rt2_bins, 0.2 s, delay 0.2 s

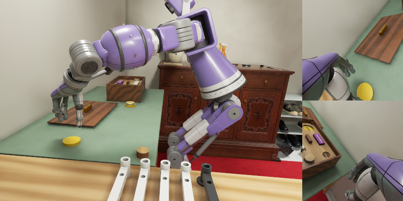R 400 -340 956, 0 1 -100, 88 47 0, 26, tips 15 26 124, 24 67 125, 6 68 125, -10 40 66. L 463 597 839, 0 0 -100, -88 48 0, 64, tips 15 -7 125, 24 -86 125, 6 -86 126, -10 -40 66. Base. Camera 169 1154 1072, 8 -96 -27, -99 -9 4

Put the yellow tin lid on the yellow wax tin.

0 128 128 128 128 128 128 186 128 128 128 128 128 128 128 128 128 128 128 128 129 128 110 128 128 128 86 128 128 128 128 128 128 128 128 128 128 128 128 128 128 128
